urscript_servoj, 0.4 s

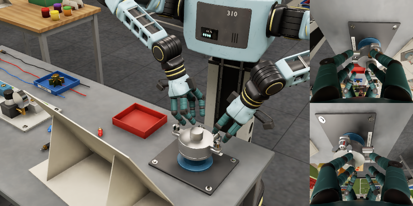R joints 115 22 -119 104 -64 42 76, 444 45 136, 6 43 -90, -99 14 0, 36, tips 19 -26 131, 19 26 131, -19 26 131, -19 -26 131. L joints 107 55 -113 104 -61 64 31, 461 157 134, -6 -43 -90, 99 -13 0, 36, tips 18 26 131, 19 -26 131, -19 -26 131, -19 26 131. Torso joints 679. Base. Camera 1302 406 756, -74 -42 -52, -49 87 -1
servoj([1.9993, 0.3788, -2.0730, 1.8097, -1.1223, 0.7289, 1.3302]) # right
rq_move(173) # right
set_thumb([0.019, -0.026, 0.131]) # right
set_index([0.019, 0.026, 0.131]) # right
set_middle([-0.019, 0.026, 0.131]) # right
set_ring([-0.019, -0.026, 0.131]) # right
servoj([1.8727, 0.9676, -1.9781, 1.8211, -1.0571, 1.1148, 0.5490]) # left
rq_move(174) # left
set_thumb([0.018, 0.026, 0.131]) # left
set_index([0.019, -0.026, 0.131]) # left
set_middle([-0.019, -0.026, 0.131]) # left
set_ring([-0.019, 0.026, 0.131]) # left
set_torso([0.679])
set_base([0.000, 0.000, 0.0000])

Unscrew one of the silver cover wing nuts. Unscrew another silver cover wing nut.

servoj([1.9920, 0.5060, -2.0881, 1.8455, -1.1144, 0.7556, 1.2350]) # right
rq_move(174) # right
servoj([1.8456, 0.8458, -1.9528, 1.7782, -1.0574, 1.0752, 0.6212]) # left
rq_move(173) # left
set_base([0.000, 0.000, -0.0001])
